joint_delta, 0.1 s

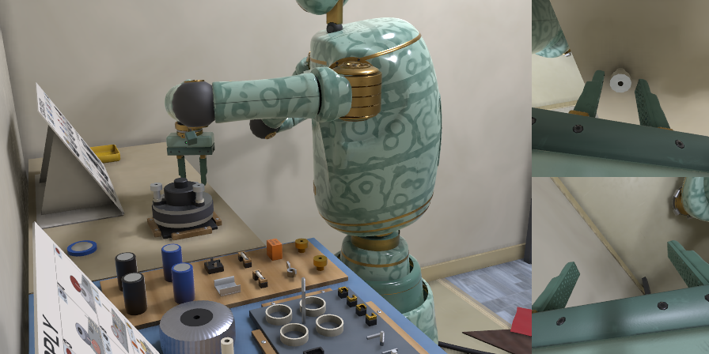R joints 57 22 123 126 83 131 -22, 35 -523 752, -2 -1 -100, 0 100 -1, 110. L joints 102 14 -99 98 119 -98 21, 463 8 858, 0 0 -100, 100 -6 0, 40. Torso joints 236. Base. Camera 269 1375 1328, 1 -95 -32, -100 0 -3

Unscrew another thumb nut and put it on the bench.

R500500500501500500500500 L530516529513553456408500 B500500500
